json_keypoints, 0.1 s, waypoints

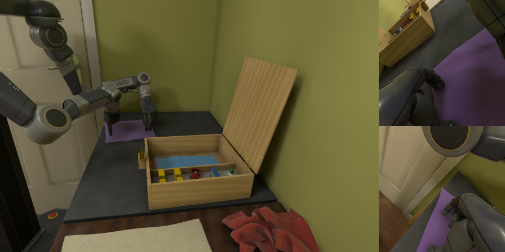R 266 263 15, 0 1 -100, -43 90 1, 43, tips 15 7 124, 15 86 125, 7 43 74, -10 40 66, -22 40 59. L 424 339 15, 0 0 -100, -44 90 0, 66, tips 15 -6 124, 24 -87 125, 6 -87 125, -10 -41 66, -21 -39 60. Base. Camera 698 -658 469, -5 91 -40, 100 8 5
{"right": {"points": [266.2, 261.7, 134.7, 279.2, 234.3, 14.4, 252.0, 290.7, 14.9], "thumb": [15.0, 7.0, 124.1], "index": [14.6, 86.2, 125.1], "middle": [6.5, 43.1, 74.2], "ring": [-9.7, 39.9, 65.9], "little": [-21.7, 39.5, 59.2]}, "left": {"points": [423.7, 339.5, 134.6, 405.3, 377.9, 14.4, 442.9, 300.7, 14.7], "thumb": [15.0, -6.3, 124.2], "index": [23.9, -87.0, 125.1], "middle": [6.1, -87.2, 124.7], "ring": [-9.7, -40.7, 65.7], "little": [-21.0, -38.8, 59.9]}, "base": [0.0, 0.0, 0.000]}

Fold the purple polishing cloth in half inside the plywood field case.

{"right": {"points": [266.9, 261.3, 132.3, 279.5, 234.4, 12.0, 252.7, 290.0, 12.6], "thumb": [15.0, 10.3, 124.1], "index": [14.6, 83.8, 125.1], "middle": [6.5, 42.8, 73.8], "little": [-21.3, 39.6, 58.6]}, "left": {"points": [424.1, 339.5, 133.1, 405.8, 377.3, 13.0, 442.7, 301.5, 13.1], "thumb": [15.0, -9.3, 124.2], "index": [23.8, -84.6, 125.1], "middle": [6.1, -85.2, 125.7], "ring": [-9.7, -40.7, 64.8], "little": [-20.8, -38.7, 59.9]}, "base": [-0.3, 0.0, 0.000]}
